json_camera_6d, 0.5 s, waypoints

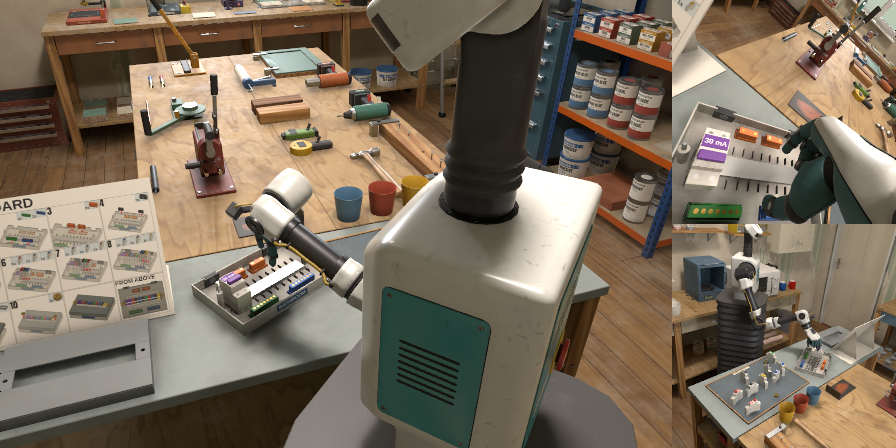R -152 59 1214, -2 85 53, -43 -48 76, 37, tips 15 11 125, 15 82 125, 6 44 74, -10 40 66, -21 39 60. Base. Camera 812, -1 -85 -53
{"arm": {"position": [-0.152, 0.059, 1.214], "rotation": [-0.901, 0.211, -0.380, -0.434, -0.484, 0.760], "gripper": 0.037, "thumb": [0.015, 0.011, 0.125], "index": [0.015, 0.082, 0.125], "middle": [0.006, 0.044, 0.074], "ring": [-0.010, 0.040, 0.066], "little": [-0.021, 0.039, 0.060]}, "base": [0.000, 0.000, 0.000]}

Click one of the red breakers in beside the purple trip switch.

{"arm": {"position": [-0.152, 0.060, 1.214], "rotation": [-0.900, 0.211, -0.381, -0.435, -0.484, 0.759], "gripper": 0.038, "thumb": [0.015, 0.011, 0.125], "index": [0.015, 0.083, 0.125], "middle": [0.007, 0.044, 0.073], "ring": [-0.010, 0.040, 0.066], "little": [-0.021, 0.039, 0.060]}, "base": [-0.034, -0.036, 0.033]}
